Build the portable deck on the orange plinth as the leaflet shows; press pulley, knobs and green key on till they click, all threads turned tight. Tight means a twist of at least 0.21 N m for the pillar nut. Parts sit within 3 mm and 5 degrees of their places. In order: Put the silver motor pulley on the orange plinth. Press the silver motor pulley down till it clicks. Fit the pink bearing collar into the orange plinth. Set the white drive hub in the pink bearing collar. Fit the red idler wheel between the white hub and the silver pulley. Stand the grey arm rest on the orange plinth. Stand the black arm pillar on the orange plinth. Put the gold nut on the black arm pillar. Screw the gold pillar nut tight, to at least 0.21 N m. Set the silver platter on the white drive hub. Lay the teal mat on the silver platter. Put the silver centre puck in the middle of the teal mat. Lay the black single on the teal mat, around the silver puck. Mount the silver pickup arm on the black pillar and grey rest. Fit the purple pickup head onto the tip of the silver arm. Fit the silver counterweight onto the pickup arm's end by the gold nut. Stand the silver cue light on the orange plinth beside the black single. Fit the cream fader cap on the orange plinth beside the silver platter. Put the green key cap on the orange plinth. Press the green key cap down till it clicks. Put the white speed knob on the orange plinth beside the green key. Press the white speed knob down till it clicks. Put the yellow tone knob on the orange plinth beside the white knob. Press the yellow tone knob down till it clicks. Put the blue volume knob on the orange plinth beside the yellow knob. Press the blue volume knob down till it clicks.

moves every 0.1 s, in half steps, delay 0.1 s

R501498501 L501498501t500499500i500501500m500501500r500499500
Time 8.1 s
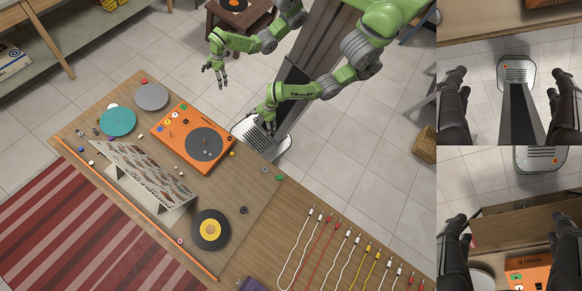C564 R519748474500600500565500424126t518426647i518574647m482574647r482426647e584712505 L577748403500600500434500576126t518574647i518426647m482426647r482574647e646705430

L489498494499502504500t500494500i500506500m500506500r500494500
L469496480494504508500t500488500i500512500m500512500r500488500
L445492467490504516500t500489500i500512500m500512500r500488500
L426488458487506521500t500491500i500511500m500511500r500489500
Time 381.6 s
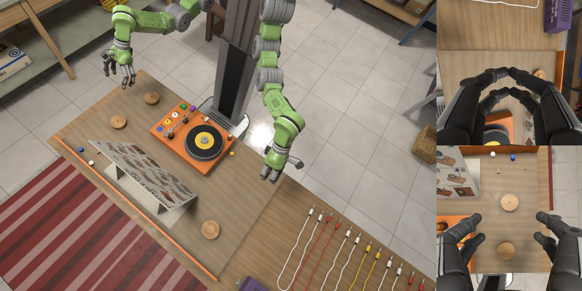C564 R412711431473591467422500562083t518450647i518549647m482549646r482451647e472688506 L570711321500592460437468429000t519505646i518492646m482495646r482508646e570683418

hold
hold
L499498504t500498499
hold
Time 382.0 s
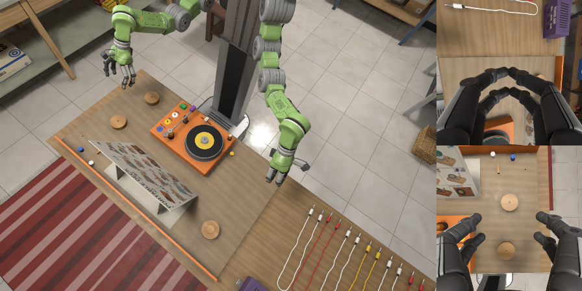C564 R412711431473591467422500562083t518450647i518549647m482549646r482451647e472688506 L574711319500591458437467429000t519505646i518492646m482495646r482507646e572683417

hold
hold
L500496506
R500500506
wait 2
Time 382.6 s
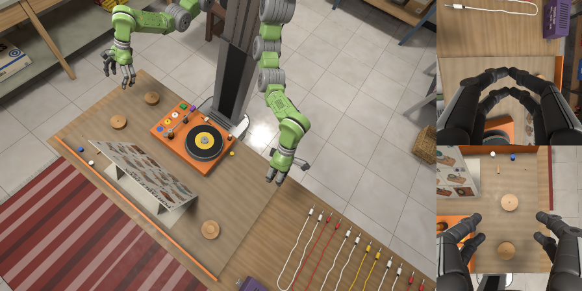C564 R412711431473591467422500562083t518450647i518549647m482549646r482451647e473688506 L574711319500591458437467429000t519505646i518492646m482495646r482507646e572684417

hold
B501500500
B507499501
B519499502
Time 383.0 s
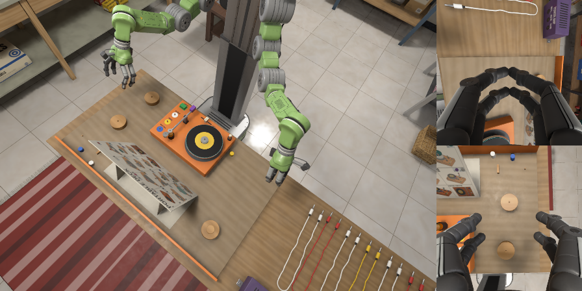C564 R412711431473591467422500562083t518450647i518549647m482549646r482451647e473688506 L574711319500591458437467429000t519505646i518492646m482495646r482507646e572684417

B530498503
B536498504
Lr500497498 B532497503
B522498502
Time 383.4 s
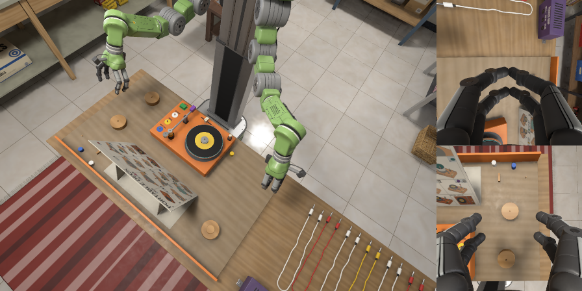C564 R405711421473590467421500562083t518450647i518549647m482549646r482451647e465688498 L568711311501591458438467429000t519505646i518492646m482495646r482507646e566683409

hold
Lt500497499r500497499
L516488521
R507494510
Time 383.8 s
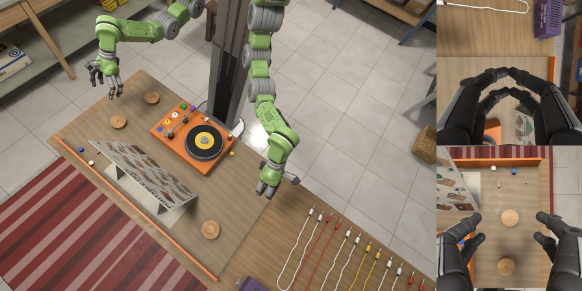C564 R402711418474591467421500561083t518450647i518549647m482549646r482451647e462688494 L565711308501591458438468429000t519505646i518492646m482495646r482508645e562684406

hold
hold
hold
hold
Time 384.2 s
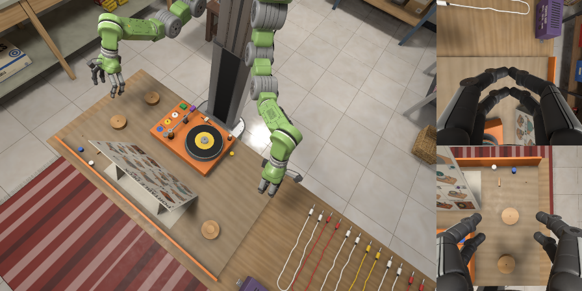C564 R402711418474591467421500561083t518450647i518549647m482549646r482451647e462688493 L565711308501591458438468428000t519505646i518492646m482495646r482508646e562683406

hold
hold
Lt500498499
R499504501 L499502501
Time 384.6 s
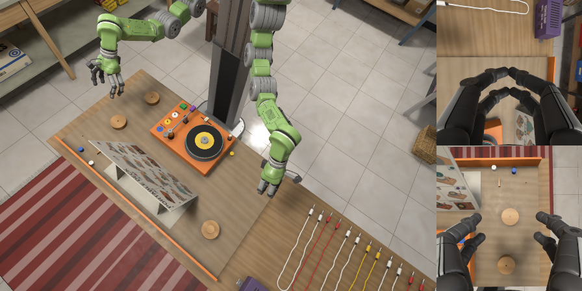C564 R402710418474590467421500561083t518450647i518549647m482549646r482451647e462688494 L565710308501591458438467429000t519505646i518492646m482495646r482508646e562684406

R496516499e496514496 L494514497e499512496
R496530499e497528497 L496528499e499528499
R499540501e499540499 L497538503e500540500
R501546504e500544500 L501542504e499544501
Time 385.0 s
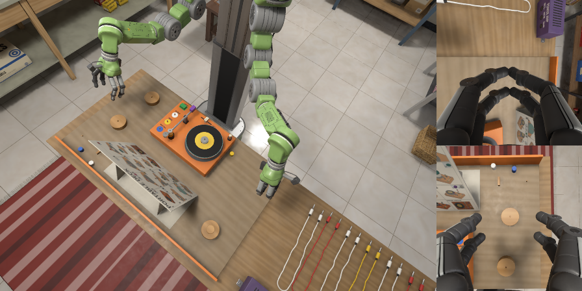C564 R402715418474591467421500561083t518450647i518549647m482549646r482451647e462691493 L565715308501591458438468428000t519505646i518492646m482495646r482508646e562686406

R503550506e501548501 L503550506e499548501
R503550506e500548500 L503550506e500548500
R500546503e497546497 L499546504e499546499
R497544503e497544497 L497540503e497544497
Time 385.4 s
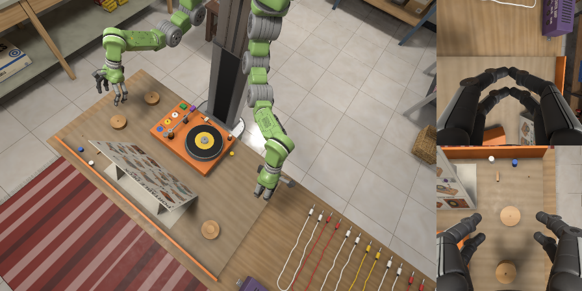C564 R402726418474591467421500561083t518450647i518549647m482549646r482451647e462703494 L565726308501591458438467429000t519505646i518492646m482495646r482508646e562698406

R497542503e497544497 L499540501e500544497
R500544503e499546499 L499542501e500546497
R500546503e499546499 L500546503e499548499
R501546504e499546499 L501546504e499548499
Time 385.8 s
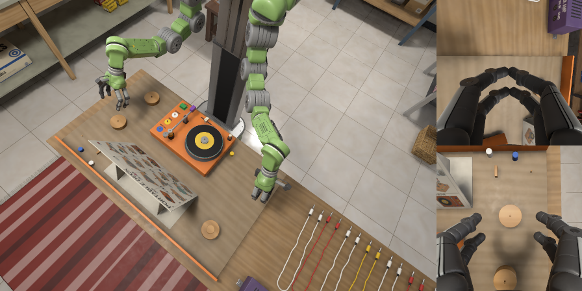C564 R402736418474591467421500561083t518450647i518549647m482549646r482451647e462712494 L565736308501591458438467429000t519505646i518492646m482495646r482508646e562708406

R500544503e499546499 L501542504e499546499
R500544503e497546497 L500542503e499544499
R500544503e499546499 L499542501e499544499
R499544504e499544499 L499544504e499544499
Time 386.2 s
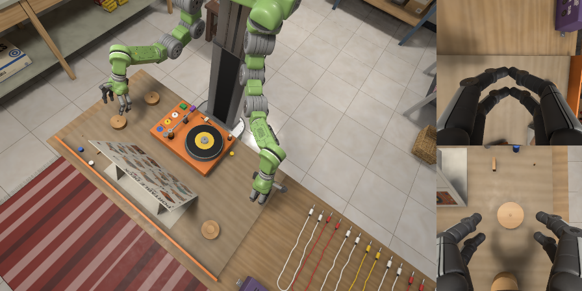C564 R402744418474591467421500561083t518450647i518549647m482549646r482451647e462719494 L565744308501591458438467429000t519505646i518492646m482495646r482508646e562715406

R500542503e499542499 L499540504r500496499e499544499
R500540503e497542497 L500538503e499542499
R500536503e497540497 L500534503e500540497
R500528503e496536496 L500528503e499534496
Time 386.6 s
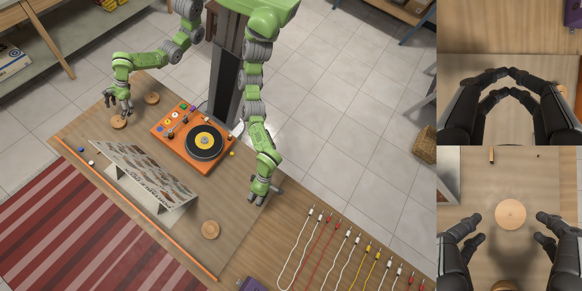C564 R402753418474591467421500561083t518450647i518549647m482549646r482451647e462728494 L565753308501591458438467429000t519505646i518492646m482495646r482508646e562724406

R500518503e497524497 L500516503e500524497
hold
L500498503
hold
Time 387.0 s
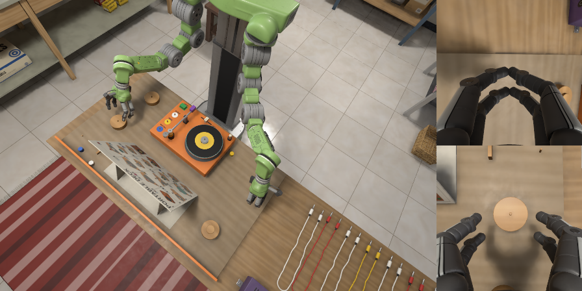C564 R402756418474591467421500561083t518450647i518549647m482549646r482451647e462733493 L565756308501591458438467429000t519505646i518492646m482495646r482507646e562729406

hold
hold
R492500483496502501500
R482502462493502504500 Lt500497499
R473502442490502507500
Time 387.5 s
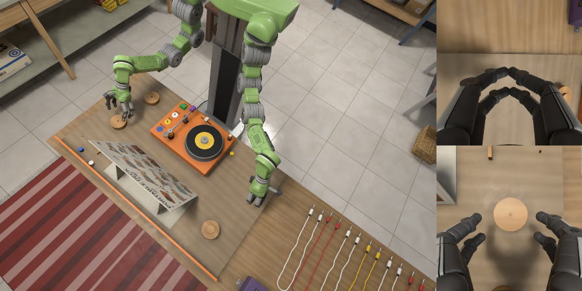C564 R401756415473590465422500562083t518450647i518549647m482549646r482451647e460733491 L565756308501591458438467429000t519505646i518492646m482495646r482507646e562729406

R466502429486504508500
R463502418483506508500 Li500504499
R462502411482506510500
R459500408480504511500
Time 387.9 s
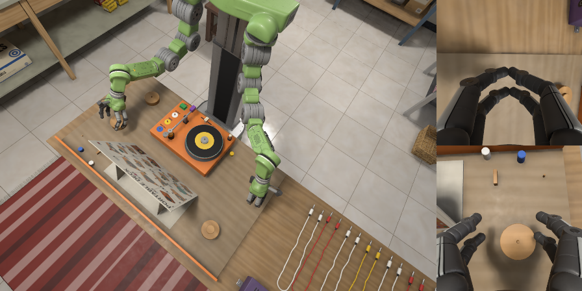C564 R395757402468586460423501564083t518450647i518549647m482549646r482451647e457733485 L565756308501591458438467429000t519504646i518492646m482495646r482507646e562729406

R458500407480504511500
R458502407480504511500
R458502407480504511500
R459502411480504511500 Lt500498499
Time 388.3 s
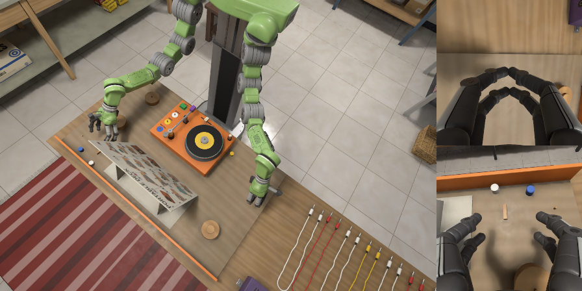C564 R385757380460577451425504567083t518450647i518549647m482550646r482450647e451730471 L565756308501591458438467429000t519505646i518492646m482495646r482507646e562729406

R462500417480504511500 Lr500497499
R467500425482504510500
R472498435483502508500
R476498448486502506500
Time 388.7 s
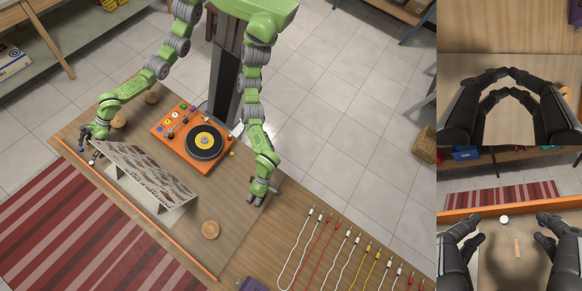C564 R378758364455570445427507568083t518450647i518549647m482550646r482450647e447725464 L565756308501591458438467429000t519505646i518492646m482495646r482508646e562729406

R480500460489502506500
R489498477
hold
hold
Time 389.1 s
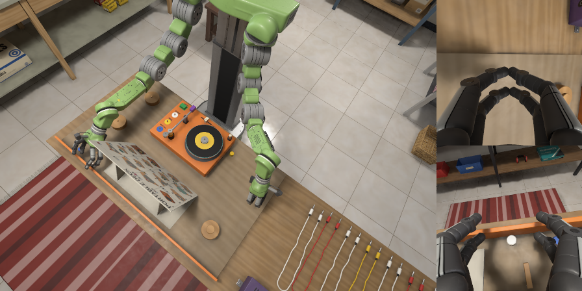C564 R374758355452564441428509568083t518450647i518549647m482550646r482450647e445720458 L565756308501591458438467429000t519505646i518492646m482495646r482508646e562729406

hold
Rt500496501i500506500m500489500r500511500
Rt500493500i500510499
Rt500485498i500511499m500489500r500511500
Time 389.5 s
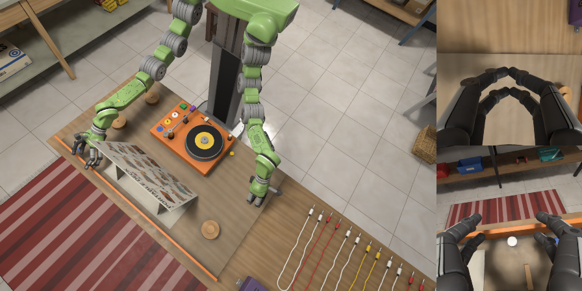C564 R374758355451564440427509568085t518449647i518550647m482548647r482452647e445721458 L565756308501591458438467429000t519505646i518492646m482495646r482508646e562729406

Rt500483496i500511498m500491500r500510500
Rt500483495i500511497m500492500r500509500
Rt500487496i500511497m500492500r500508500
Rt500491498i500511497m500492500r500508500
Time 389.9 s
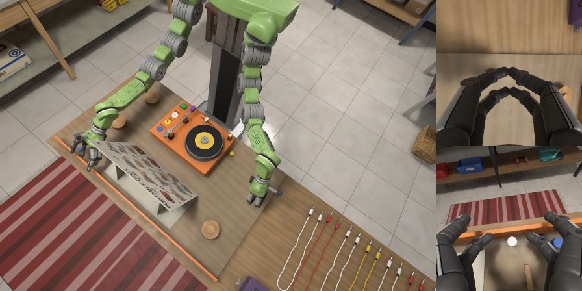C564 R374758355451564440427509568117t518431644i518563645m482535647r482465647e445721458 L565756308501591458438467429000t519505646i518492646m482495646r482508646e562729406

Rt500494499i500511496m500492500r500508500
Rt500494499i500511496
Rt500494498i500509497m500496500
Rt500493497i500506498 Li500503499
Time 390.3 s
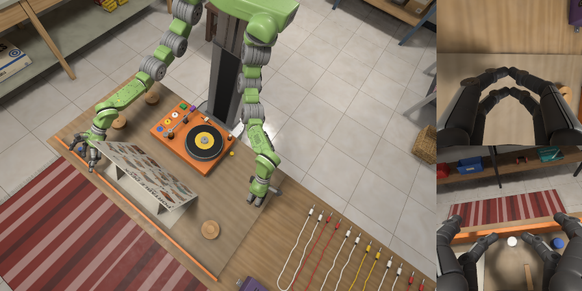C564 R374758355451564440427509568126t518420642i518576641m482526647r482474647e445721458 L565756308501591458438467429000t519505646i518492646m482495646r482508646e562729406

Rt500493497i500505498
Ri500505498
Rt500495498
Rt500495498i500504499
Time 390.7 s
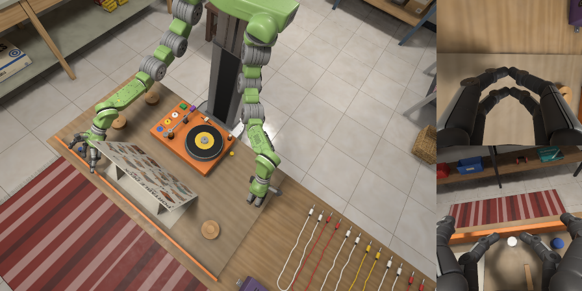C564 R374758355451564440427509568126t518411638i518585638m482525647r482476647e445721458 L565756308501591458438467429000t519505646i518492646m482495646r482508646e562729406

R499498504t500495497i500503499
Rt500495497i500503499
Rt500494496i500504499
Rt500496497i500504498
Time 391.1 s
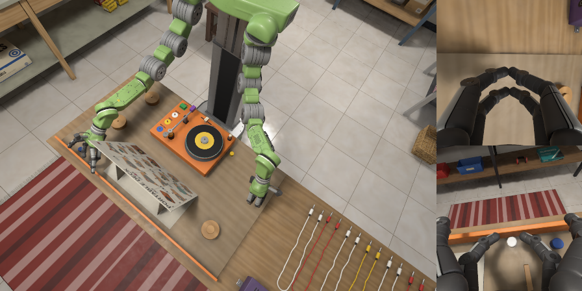C564 R374758355451564440427509568126t518406635i518588637m482525647r482476647e445720458 L565756308501591458438467429000t519505646i518492646m482495646r482508646e562729406

Rt500496497i500504498
R500508503499502499500t500495496i500505497
R501524504497504497500t500496497
R501540504497504497500t500497498i500504498
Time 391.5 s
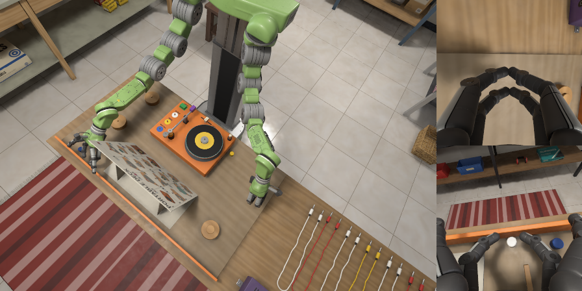C564 R374758355451564440428509569126t518400631i518593635m482525647r482476647e445721458 L565756308501591458438467429000t519505646i518492646m482495646r482508646e562729406

R501546504497504497500t500499499i500504498
R501540504i500504498
R501530504497502500500i500505497
R500518506t500501500i500504496
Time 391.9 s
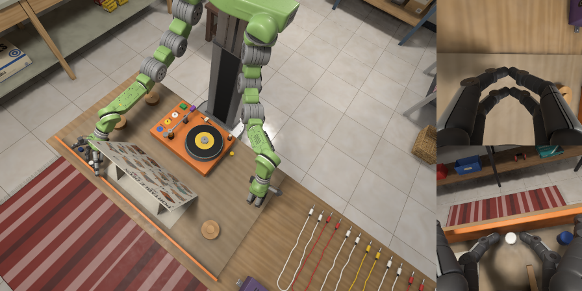C564 R374767355451564441430512570126t518397629i518599632m482525647r482476647e445723458 L565756308501591458438467429000t519505646i518492646m482495646r482508646e562729406

hold
Rt500501501i500503497
R501498504t500502501
Rt500501501i500505496
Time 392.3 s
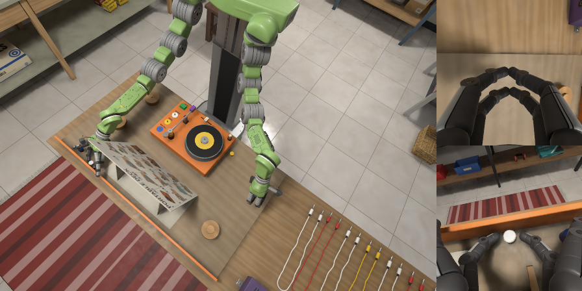C564 R374769355451563440430512571126t518398629i518601631m482525647r482476647e445724459 L565756308501591458438467429000t519505646i518492646m482495646r482508646e562729406

R501498501501498501500i500504496
R501498501507494504500t500501500i500502498
R501498501507492504500t500500499i500499500
R503496503503496503500t500500499i500499501
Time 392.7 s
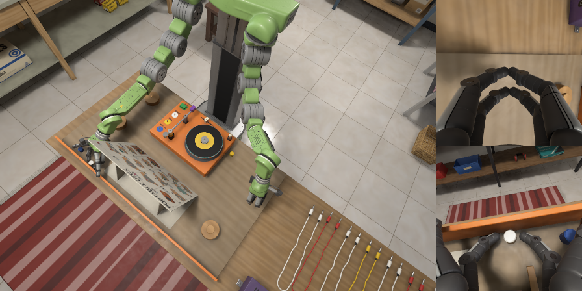C564 R374770355451564441429510570126t518399630i518605627m482525647r482476647e445723458 L565756308501591458438467429000t519505646i518492646m482495646r482508646e562729406

Rt500502501
R501498504
hold
Rm500494501r500506501
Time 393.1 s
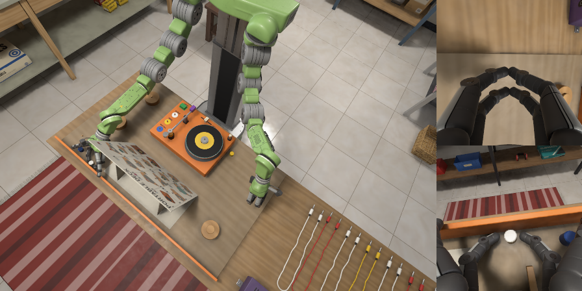C564 R374769355451564441427508568126t518402631i518604628m482525647r482476647e445723458 L565756308501591458438467429000t519505646i518492646m482495646r482508646e562729406

hold
Rm500494501r500506501
Rm500493500r500508500
Rm500492499r500508499
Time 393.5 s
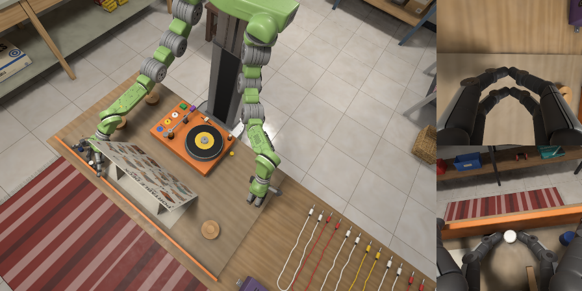C564 R374769355451564441428508568126t518402631i518604628m482520648r482481648e445723458 L565756308501591458438467429000t519505646i518492646m482495646r482508646e562729406

Rm500492499r500509499
Rm500492499r500510498
Rm500492499 Lt500497499
Rm500491498
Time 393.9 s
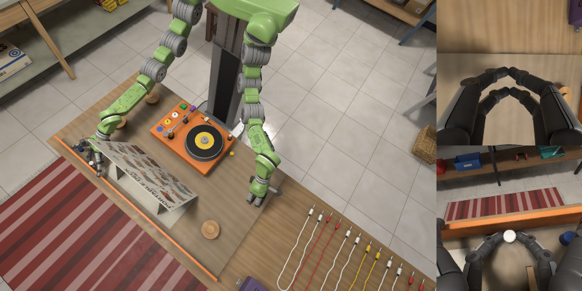C564 R374769355451564441428508568126t518402631i518604628m482517649r482484649e445723458 L565756308501591458438467429000t519505646i518492646m482495646r482508646e562729406

Rm500490498
hold
Li500504498
hold
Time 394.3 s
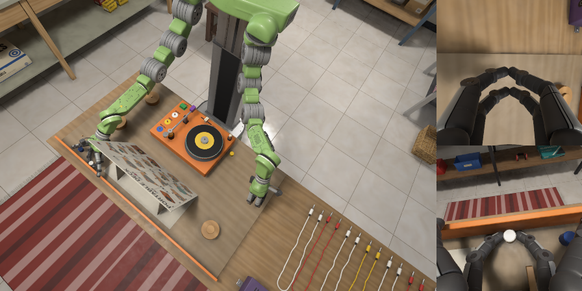C564 R374769355451564441428508568126t518402631i518604628m482517650r482484649e445723458 L565756308501591458438467429000t519505646i518492646m482495646r482508646e562729406

R501492504
R501478504
R500460506
R499444510 Li500503499
R497438514 Lt500498499
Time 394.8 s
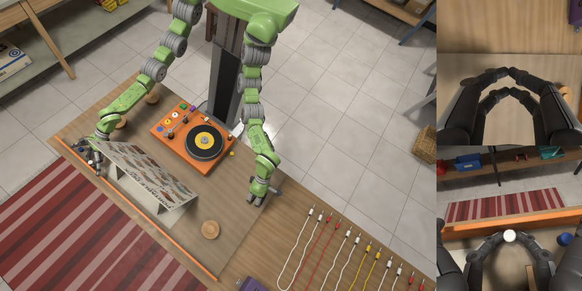C564 R374766355451564441428508568126t518402631i518604628m482517650r482484649e445723458 L565756308501591458438467429000t519505646i518492646m482495646r482508646e562729406

R496436516
R496440513
R497448508
R499464504
